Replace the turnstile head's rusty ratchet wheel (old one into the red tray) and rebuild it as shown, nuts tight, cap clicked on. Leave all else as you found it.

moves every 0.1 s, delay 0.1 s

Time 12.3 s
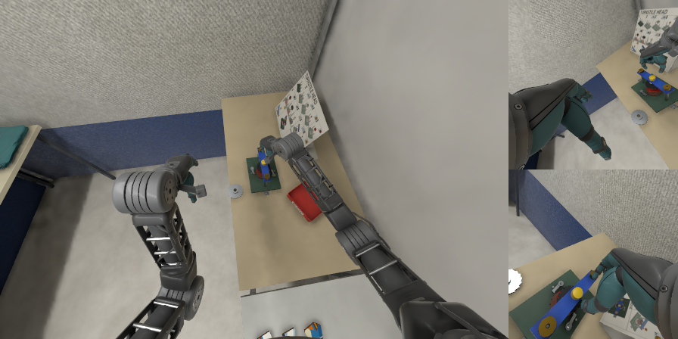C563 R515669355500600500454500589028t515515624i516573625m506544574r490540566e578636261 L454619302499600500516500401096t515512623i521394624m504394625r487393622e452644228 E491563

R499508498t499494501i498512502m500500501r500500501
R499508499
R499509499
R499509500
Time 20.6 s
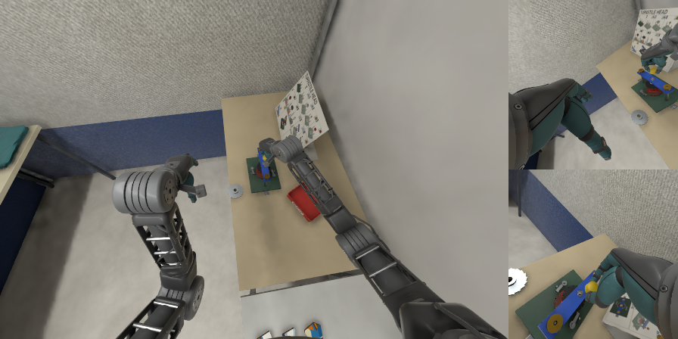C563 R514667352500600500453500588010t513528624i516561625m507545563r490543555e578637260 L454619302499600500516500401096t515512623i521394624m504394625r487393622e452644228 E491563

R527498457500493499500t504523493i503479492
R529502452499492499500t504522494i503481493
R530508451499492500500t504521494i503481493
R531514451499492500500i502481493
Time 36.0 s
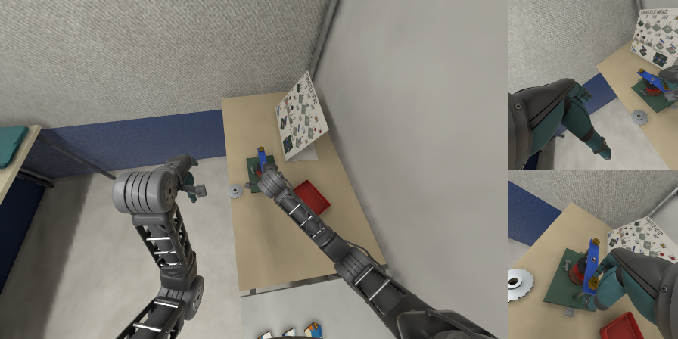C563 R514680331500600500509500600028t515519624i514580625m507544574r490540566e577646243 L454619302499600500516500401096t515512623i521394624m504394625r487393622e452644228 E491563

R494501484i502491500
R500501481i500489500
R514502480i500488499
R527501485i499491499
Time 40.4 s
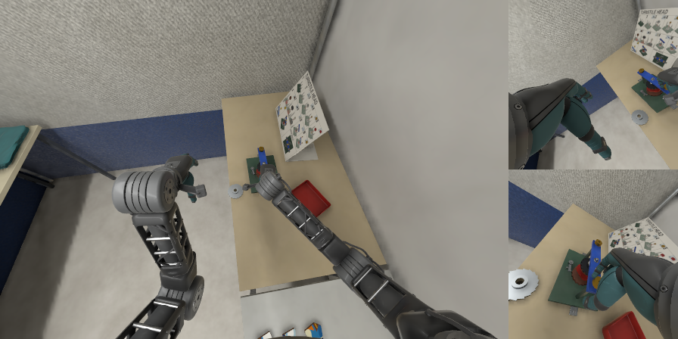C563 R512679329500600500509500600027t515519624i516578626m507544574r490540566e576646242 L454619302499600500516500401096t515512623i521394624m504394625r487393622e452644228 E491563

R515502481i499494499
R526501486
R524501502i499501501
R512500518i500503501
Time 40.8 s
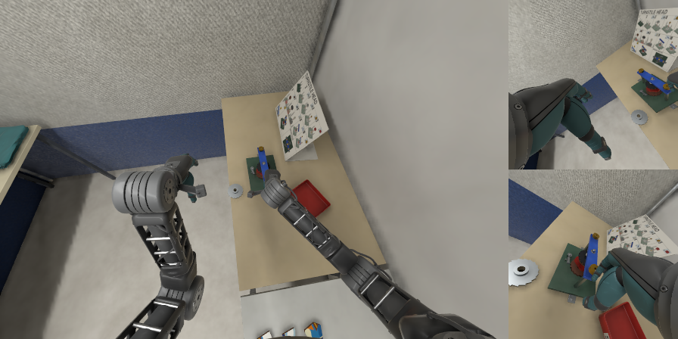C563 R518680322500600500509500600023t515519624i515570624m507544574r490540566e581647237 L454619302499600500516500401096t515512623i521394624m504394625r487393622e452644228 E491563

R499499523i500503501
R492499517i500502500
R488500509i500502500
R486500505e492498509
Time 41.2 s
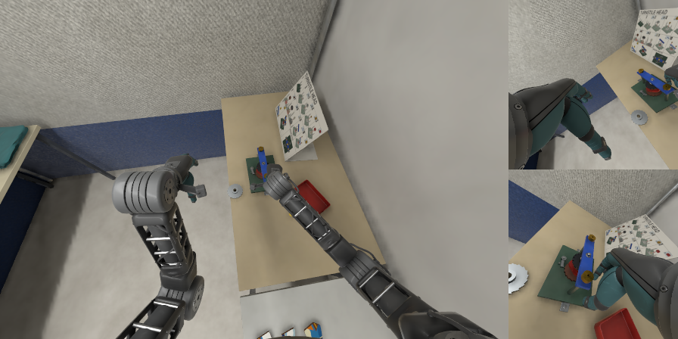C563 R519680330500600500509500600026t515519625i514576626m507544574r490540566e580646240 L455619302499600500516500401096t515512623i521394624m504394625r487393622e452644228 E491563

R487500501
R490501497i501496500
R490501493i501495500
R490501492i501494499
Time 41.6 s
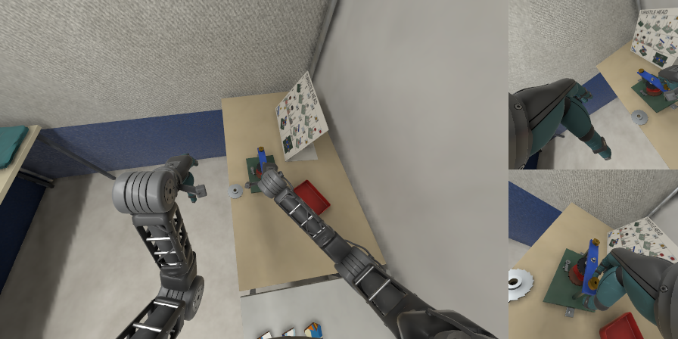C563 R514680331500600500509500600027t515519624i515579626m507544574r490540566e577645243 L454619302499600500516500401096t515512623i521394624m504394625r487393622e452644228 E491563

R490501495i501492499e497500503
R493501501i500492499e499497508
R507501512i500495499e505495510
R518502519i499501500e510495509
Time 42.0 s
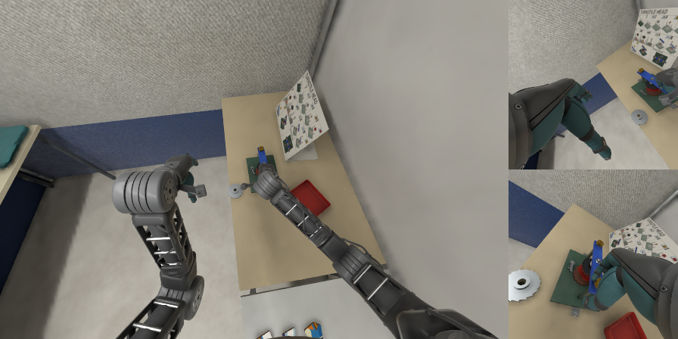C563 R511680330500600500509500600024t515519624i516572625m507544574r490540566e576645244 L454619302499600500516500401096t515512623i521394624m504394625r487393622e452644228 E491563

R518503516i499503501
hold
R500500500
hold
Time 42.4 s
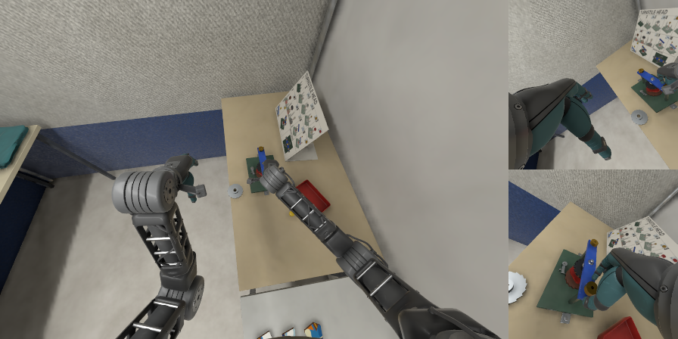C563 R516680335500600500509500600025t515519625i515574626m507544574r490540566e579644247 L454619302499600500516500401096t515512623i521394624m504394625r487393622e452644228 E491563

hold
Rt500506500i500493500
hold
Ri500493500
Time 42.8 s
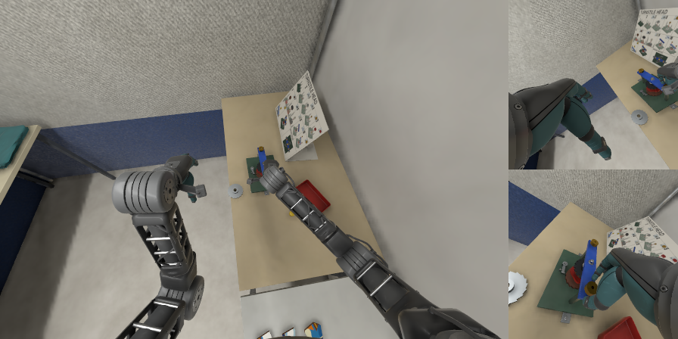C563 R516680335500600500509500600021t515522625i515571626m507544574r490540566e579644247 L454619302499600500516500401096t515512623i521394624m504394625r487393622e452644228 E491563

Rt500505500i501493500
Rt500504500i501493500
Rt500504500i501493500
Rt500503499i500495498
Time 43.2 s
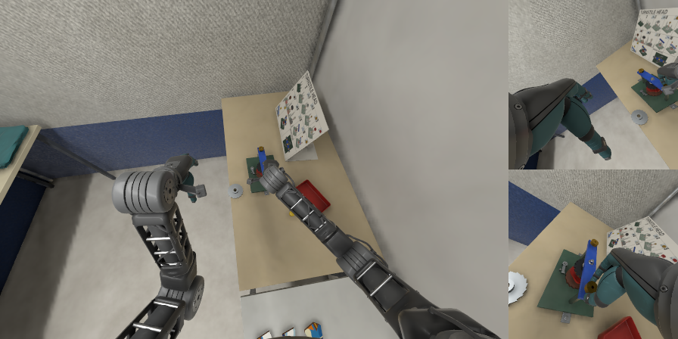C563 R516680335500600500509500600013t515526625i516564626m507544574r490540566e579644247 L454619302499600500516500401096t515512623i521394624m504394625r487393622e452644228 E491563

Rt501510497i501489496m500500498r500500498
Rt501517495i502484494m500500497r500500497
Rt502518495i503483494
Ri503483494m500500497r500500497
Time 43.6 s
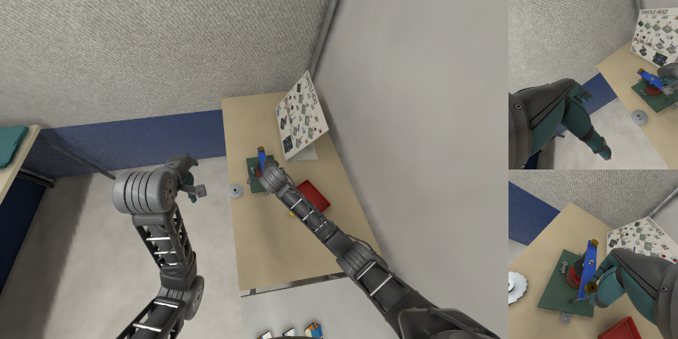C563 R516680335500600500509500600011t515528624i515563625m507544572r490540563e579644247 L454619302499600500516500401096t515512623i521394624m504394625r487393622e452644228 E491563

R500499500m500500497r500500497
R500498500m500500497
R500497500m500500497r500500497
R500497500
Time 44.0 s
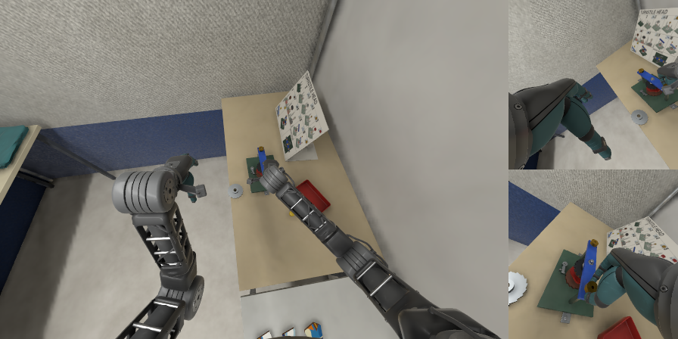C563 R516680335500600500509500600011t515528624i516562625m507544568r490540560e579644247 L454619302499600500516500401096t515512623i521394624m504394625r487393622e452644228 E491563

R500497500m500500497r500501497
R500495500
R500490500m500500497
R500483499500499500500r500501499
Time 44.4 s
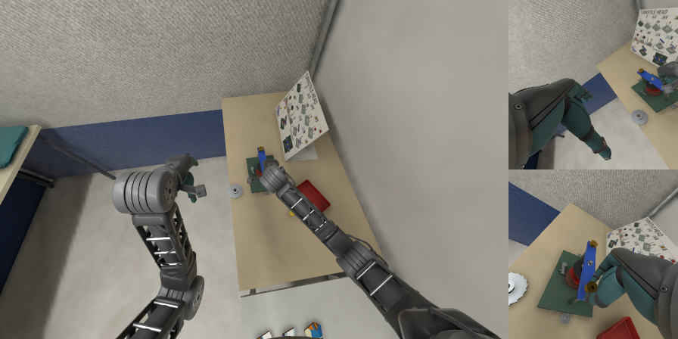C563 R516678335500600500509500600011t515528624i516562625m507544565r490541557e579644247 L454619302499600500516500401096t515512623i521394624m504394625r487393622e452644228 E491563

R501476498500497500500
R502479494500493500500m500501499r500501499
R503490489500489500500
R504503485500484499500
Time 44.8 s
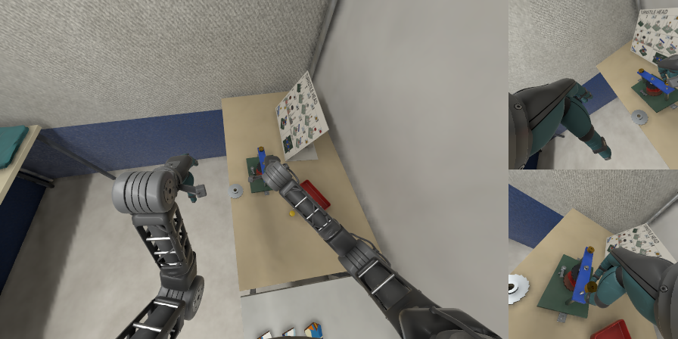C563 R517671333500600500503500600011t515528624i516562625m507545563r490542556e580643248 L454619302499600500516500401096t515512623i521394624m504394625r487393622e452644228 E491563

R504510482500481500500
R504512481500479500500
R505513480500479500500
R505513480499479500500
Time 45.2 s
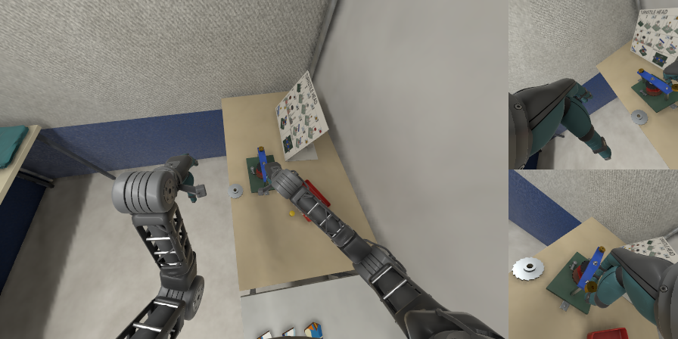C563 R518674326500600500477500597011t515528624i516562625m507545563r490542556e590642244 L454619302499600500516500401096t515512623i521394624m504394625r487393622e452644228 E491563

R505513480499479500500
R505513481500479500500
R505513480500479500500
R505513480500479501500
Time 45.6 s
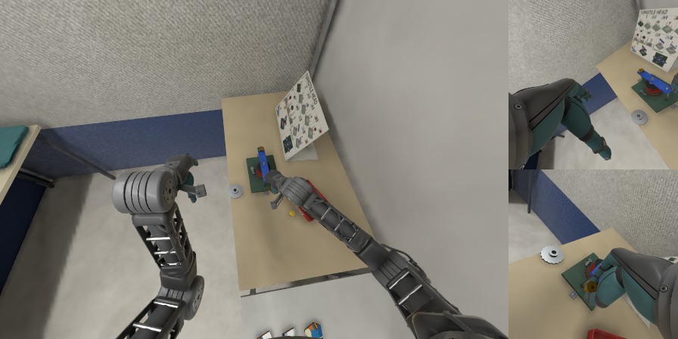C563 R520679319501600501450500586011t515528624i516562625m507545563r490542556e601639240 L454619302499600500516500401096t515512623i521394624m504394625r487393622e452644228 E491563

R504512481499480501500
R505513481499480500500
R504513480500479500500
R505513480500479500500
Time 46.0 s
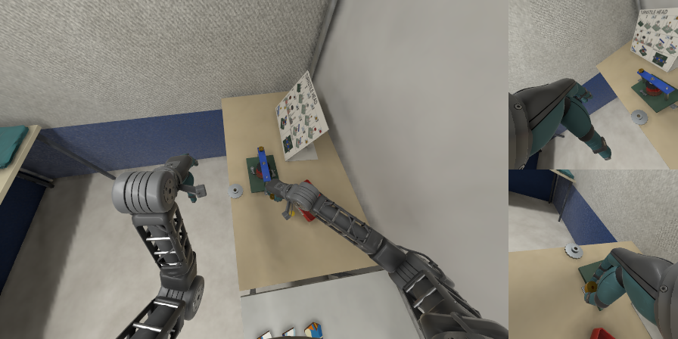C563 R522684311500600500427500569011t515528624i516562625m507545563r490542556e610634239 L454619302499600500516500401096t515512623i521394624m504394625r487393622e452644228 E491563

R505512480499479500500
R505512481499479500500
R505512481500479500500
R505513480500479500500
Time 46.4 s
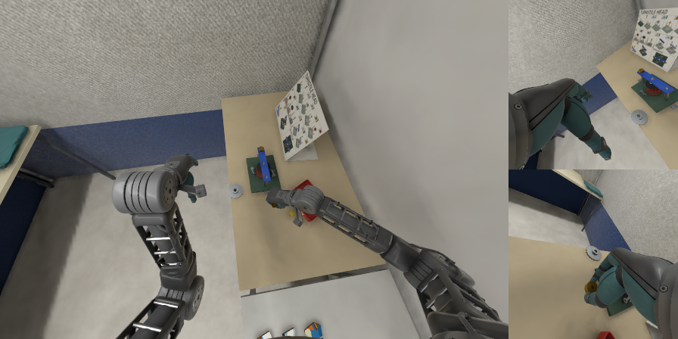C563 R524689303500600500411500545011t515528624i516562625m507545563r490542556e617629241 L454619302499600500516500401096t515512623i521394624m504394625r487393622e452644228 E491563

R504513480500479500500t503518495i502484495r500501500
R504513481499479500500
R504512481499479500500
R505512480500479500500
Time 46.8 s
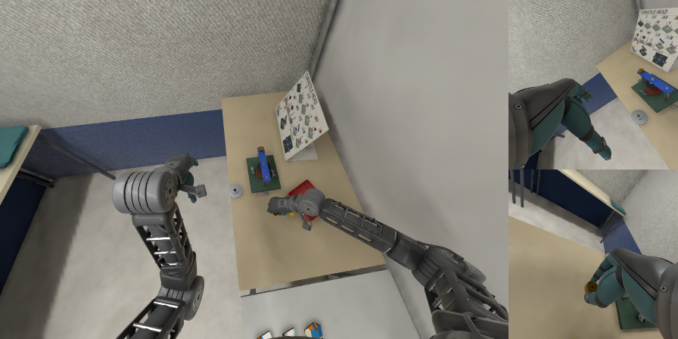C563 R526695294501600500401501514011t516528624i515563625m507545563r490543556e621625243 L454619302499600500516500401096t515512623i521394624m504394625r487393622e452644228 E491563

R505512480500479501500
R505515482500481500500
R504518484499483500500
R502521489500487500500
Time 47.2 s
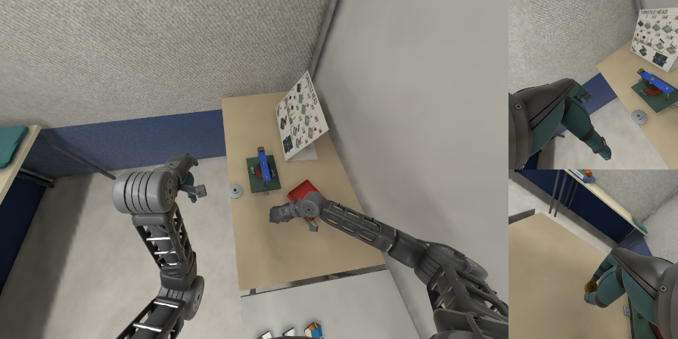C563 R528700287500600501401500490011t516528624i515563626m507545563r490543556e621624244 L454619302499600500516500401096t515512623i521394624m504394625r487393622e452644228 E491563

R501523493500492500500
R500520497
hold
hold
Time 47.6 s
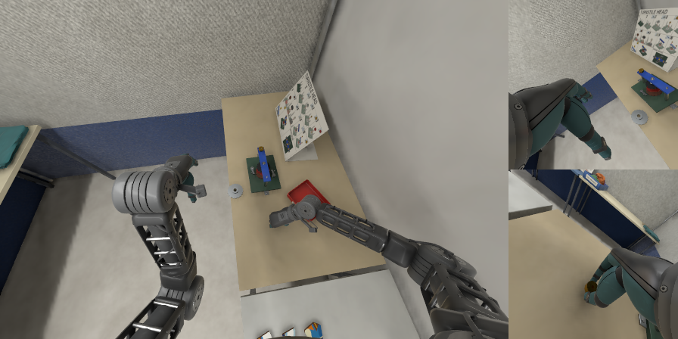C563 R528708285500600500402500480011t516528624i515563626m507545563r490543556e618626244 L454619302499600500516500401096t515512623i521394624m504394625r487393622e452644228 E491563

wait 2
R500500500
R500502500
R500504500
R500504500
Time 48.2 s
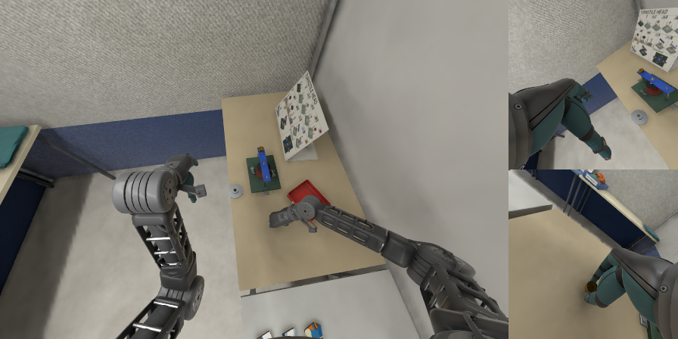C563 R528709285500600500402500480011t516528624i515563626m507545563r490543556e618627244 L454619302499600500516500401096t515512623i521394624m504394625r487393622e452644228 E491563

R500504500
R501504500
R500505500
R500500500
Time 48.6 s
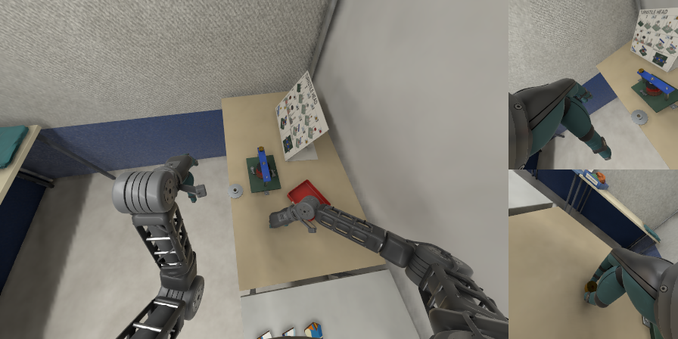C563 R528710285500600500402500480011t516528624i515563625m507545563r490543556e617627244 L454619302499600500516500401096t515512623i521394624m504394625r487393622e452644228 E491563

hold
hold
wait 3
Rt501516495i503485495
Rt500507498i501493498
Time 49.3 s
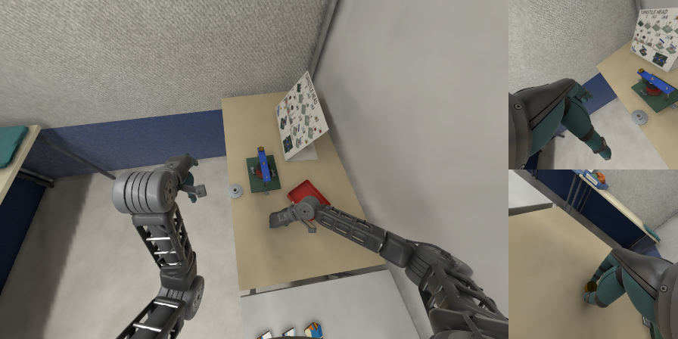C563 R528710285500600500402500480011t516528624i515563625m507545563r490543556e617627244 L454619302499600500516500401096t515512623i521394624m504394625r487393622e452644228 E491563

Rt500499500i500501500
Rt500497500i499503500
Rt501496500i500505500
Rt501491500i500512500m500500502r500499503
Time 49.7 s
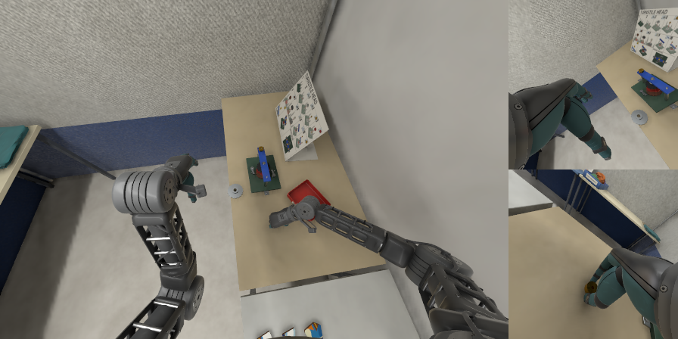C563 R528710285500600500402500480015t515525624i515565626m507545563r490543556e617627244 L454619302499600500516500401096t515512623i521394624m504394625r487393622e452644228 E491563

Rt500492500i500512500m500500504r500498506
Rt500496500i500511499m500498507r500497507
Rt499500500m499498508r500498506
Ri500499500m499499507r500499504
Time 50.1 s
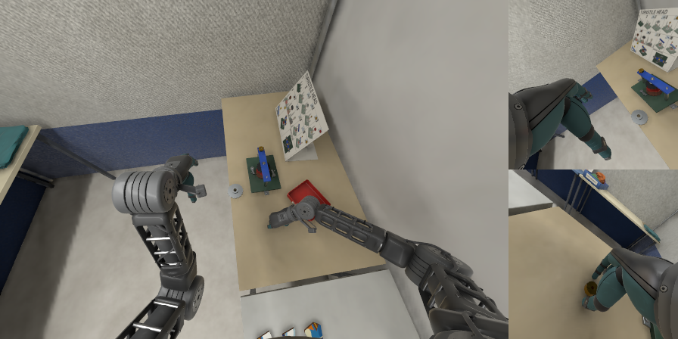C563 R528710285500600500402500480027t516518624i515578625m507543570r490540563e617627244 L454619302499600500516500401096t515512623i521394624m504394625r487393622e452644228 E491563

Ri500496501r500500503
R500492500
R500481500i500498500
R500470502
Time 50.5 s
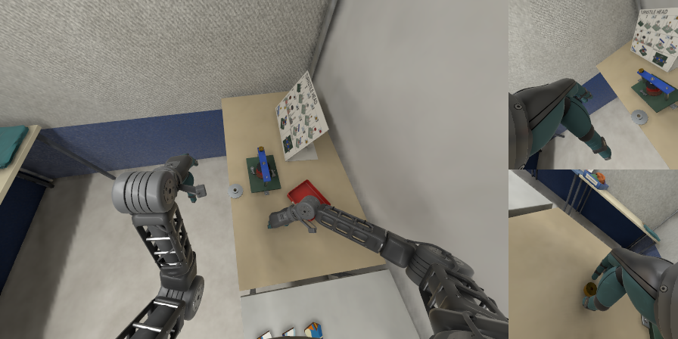C563 R528707285500600500402500480025t515519624i515575626m506543574r490540566e618626244 L454619302499600500516500401096t515512623i521394624m504394625r487393622e452644228 E491563

R500465503500501500500
R498466511500504500500
R496471522499507500500
R494472535499511500500
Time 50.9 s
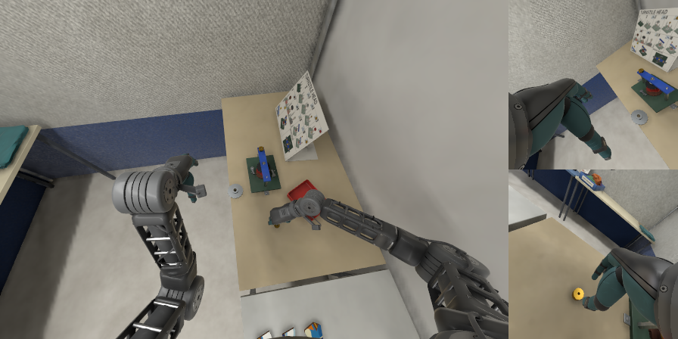C563 R528695288500600500401500484025t515519624i515575625m506543574r490540566e621623245 L454619302499600500516500401096t515512623i521394624m504394625r487393622e452644228 E491563

R492470543500514500500
R491467546500516500500
R490467547500516500500
R491468548500516500500
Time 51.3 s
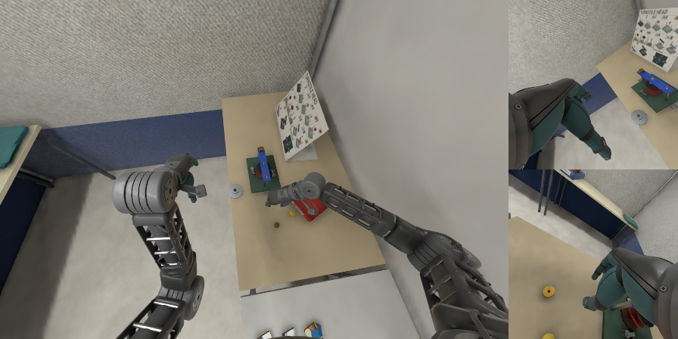C563 R524683304500600499400500503025t515519624i515575625m506543574r490540566e618622251 L454619302499600500516500401096t515512623i521394624m504394625r487393622e452644228 E491563

R491468548501516500500
R491471549501517500500
R490474551501517500500
R489480553500518500500
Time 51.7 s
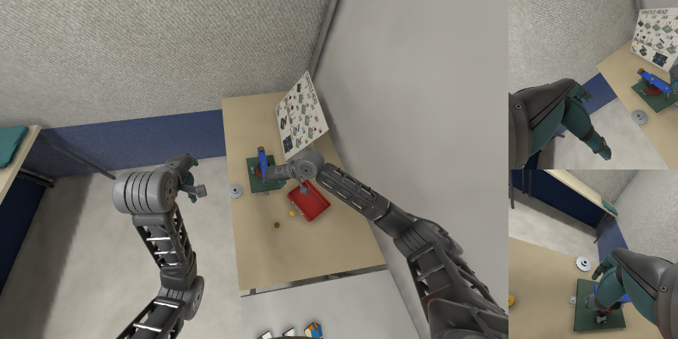C563 R521671324500600500403500526025t515519624i515575625m506543574r490540566e612622259 L454619302499600500516500401096t515512623i521394624m504394625r487393622e452644228 E491563

R489485555500519500500
R489491556500519500500
R489495557501519500500
R489498558501519500500
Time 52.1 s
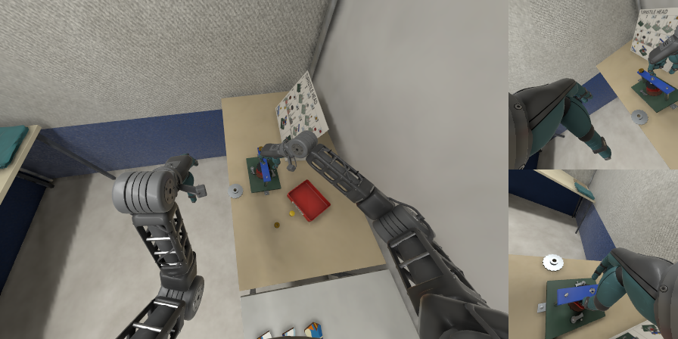C563 R516666346500600499413500549025t515519624i515575625m506543574r490540566e600621269 L454619302499600500516500401096t515512623i521394624m504394625r487393622e452644228 E491563

R489500558501520500500
R490501553501518499500
R491501546501516499500
R494508533501511500500
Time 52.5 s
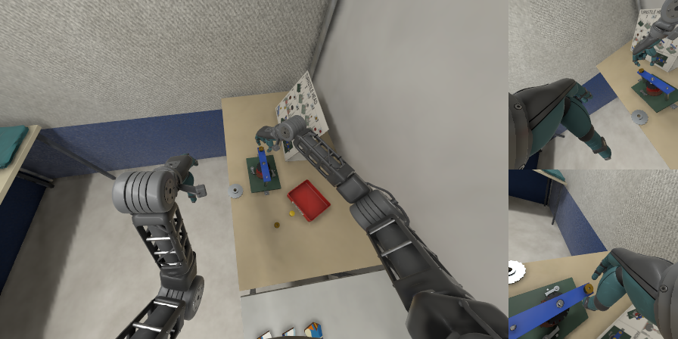C563 R512665367500600499428501570025t515519624i515575625m506543574r490540566e585618278 L454619302499600500516500401096t515512623i521394624m504394625r487393622e452644228 E491563

R497517519501507500500
R500526507
R499527502
R500520501
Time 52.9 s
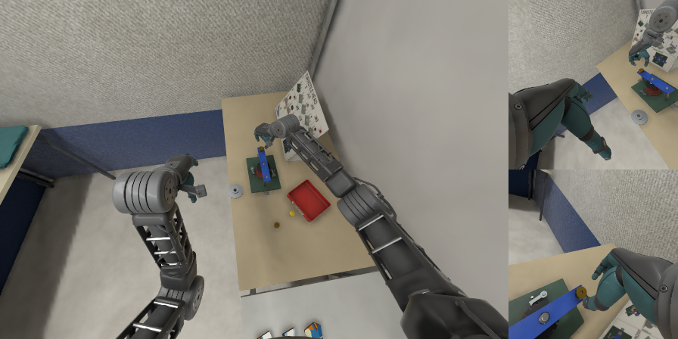C563 R511672375500600499435501576025t515519624i515575625m506543574r490540566e575616282 L454619302499600500516500401096t515512623i521394624m504394625r487393622e452644228 E491563

R500509500501500500500
hold
hold
R500500500
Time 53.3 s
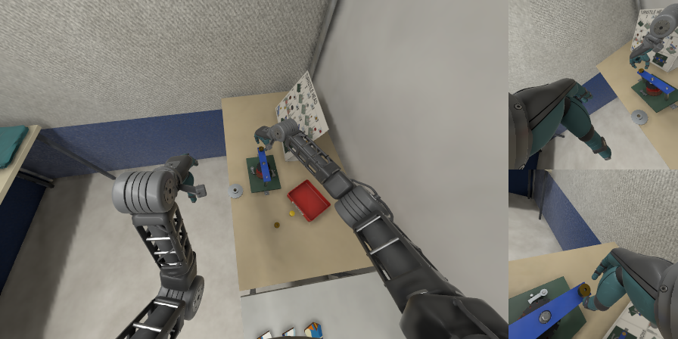C563 R511676375500600500435500576025t515519624i515575625m506543574r490540566e574617281 L454619302499600500516500401096t515512623i521394624m504394625r487393622e452644228 E491563

R499501500
R498506498
R497510497
R498512497
R500510497
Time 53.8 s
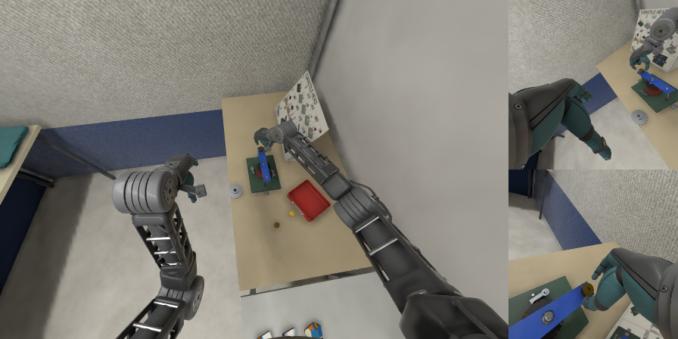C563 R510679374500600500435500576025t515519624i515575625m506543574r490540566e573618281 L454619302499600500516500401096t515512623i521394624m504394625r487393622e452644228 E491563

R505506493
R508502488
R505500487
R500500487e513504495
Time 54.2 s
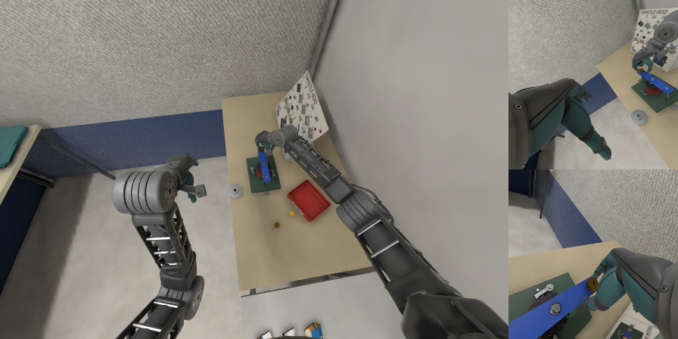C563 R512680371500600500435500576026t515519624i515577626m506543574r490540566e576620279 L454619302499600500516500401096t515512623i521394624m504394625r487393622e452644228 E491563

R499501487i500495500
R503501485i501492500
R509501486i501491499
R516502489i501489499
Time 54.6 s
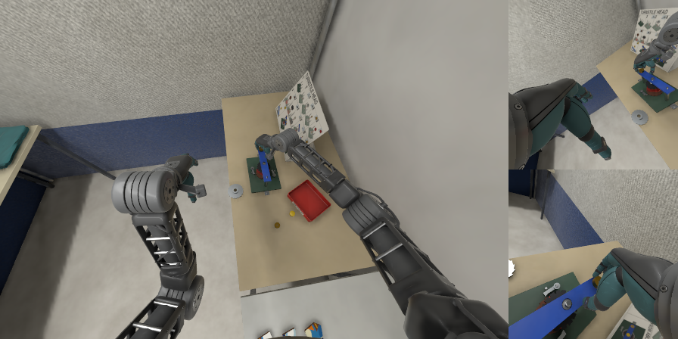C563 R512680366500600500435500576028t515519624i515581626m506543574r490540566e581622276 L454619302499600500516500401096t515512623i521394624m504394625r487393622e452644228 E491563

R527502500i500489499
R529500512i499492499
R514499522i499498500
R492499522i499503500
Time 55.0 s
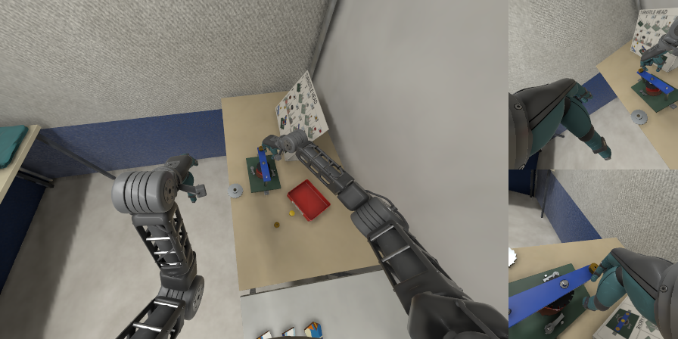C563 R521680368500600500435500576022t515519624i516569625m506543574r490540566e585622276 L455619303500600500516500401096t515512623i521394624m504394625r487393622e452644228 E491563

R481499513i499505501
R484500504i500507501
R484500498i500507501
R483500494i501506500
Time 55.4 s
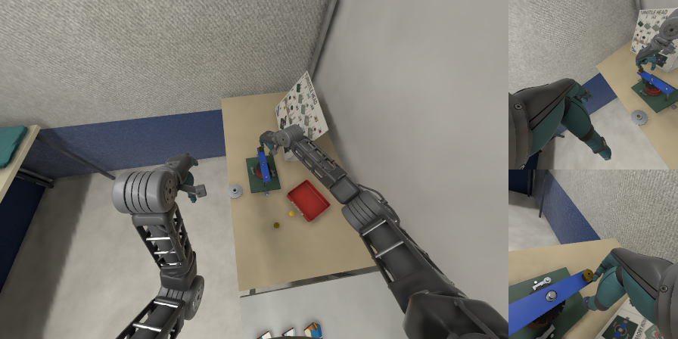C563 R516680372501600500435500576023t515519624i514572625m506543574r490540566e579620278 L455619303499600500516500401096t515512623i521394624m504394625r487393622e452644228 E491563

R485501489i501503500
R492502487
R499501487i501496500
R504500487i501495500
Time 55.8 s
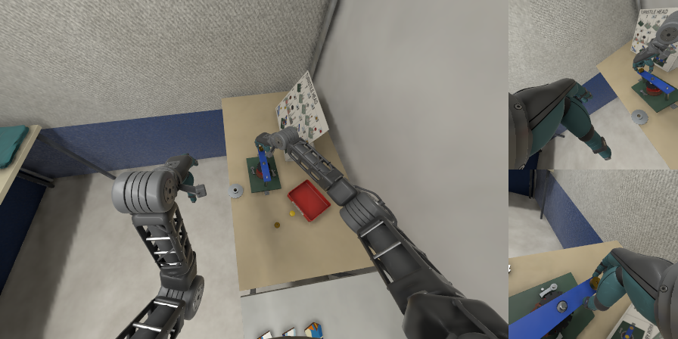C563 R511680368500600500435500576028t515519624i515580626m506543574r490540566e578621278 L454619302499600500516500401096t515512623i521394624m504394625r487393622e452644228 E491563

R509501486i501493500
R516501489i500491499
R527501500i500490499
R529500512i499491499
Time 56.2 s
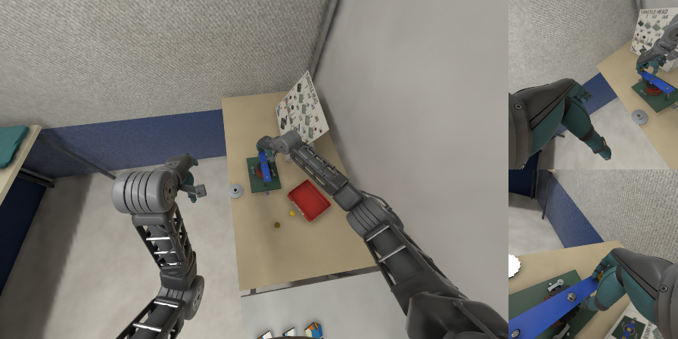C563 R516680364500600500434500575024t515519624i517573625m506543574r490540566e585623274 L454619302499600500516500401096t515512623i521394624m504394625r487393622e452644228 E491563

R516500523
R493499522i499502500
R480499513i499503500
R483499504i499505501
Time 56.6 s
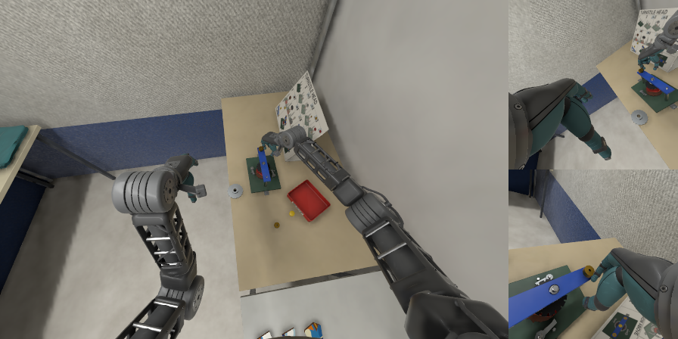C563 R518680371500600500435500576022t515519624i516568624m506543574r490540566e582621277 L454619302499600500516500401096t515512623i521394624m504394625r487393622e452644228 E491563

R484500498i500507501
R483500494i500507501
R485501489i501503500
R492501487i502499500
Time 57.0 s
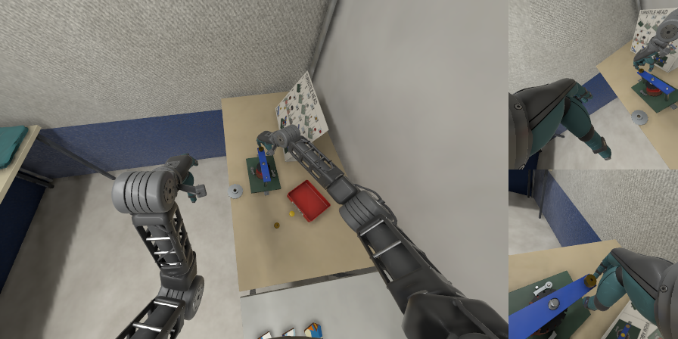C563 R513680371500600500435500576027t515519624i514579626m506543574r490540566e578620278 L454619302499600500516500401096t515512623i521394624m504394625r487393622e452644228 E491563

R500501487i501496500
R504500487i501495500
R509501486i501492500
R516501489i501490499
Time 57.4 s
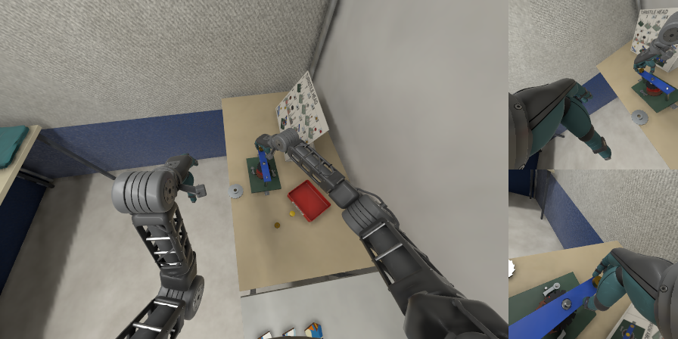C563 R512680366500600500435500576029t515519624i515582626m506543574r490540566e580622276 L454619302499600500516500401096t515512623i521394624m504394625r487393622e452644228 E491563

R527501500i500490499
R529501512i499492499
R515500522i498497500
R493499522i498502500
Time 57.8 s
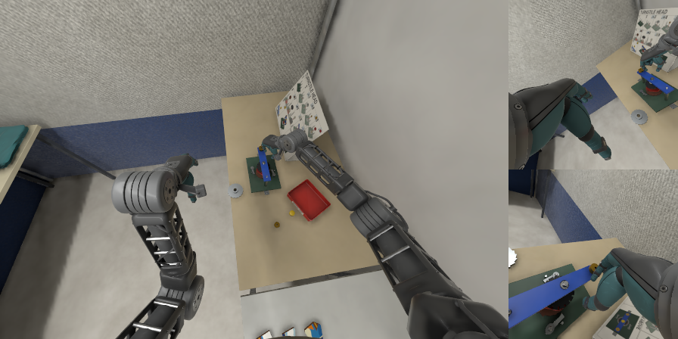C563 R521680367500600500435500576023t515519624i516570625m506543574r490540566e586623274 L455619303500600500516500401096t515512623i521394624m504394625r487393622e452644228 E491563

R481499513i499503500
R484500504i499505500
R484500498i500507501
R483500494i501507501e496499501
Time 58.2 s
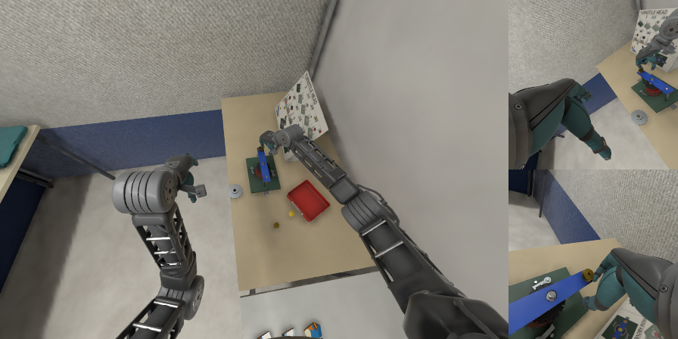C563 R516680372501600500435501576023t515519624i514571625m506543574r490540566e579620278 L455619303499600500516500401096t515512623i521394624m504394625r487393622e452644228 E491563

R484500489
R492501487
R500501487i501496500
R504500488
